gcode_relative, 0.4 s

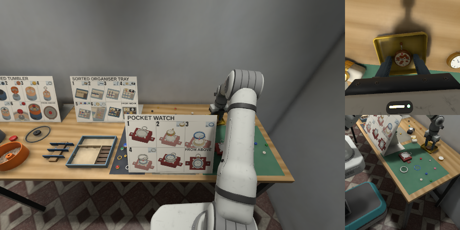R 674 -176 23, -1 0 -100, 14 -99 -1, 52. Base. Camera 6 146 716, 72 -3 -69, -5 -100 0

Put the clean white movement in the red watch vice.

G91 G1 X0.4 Y0.0 Z11.6
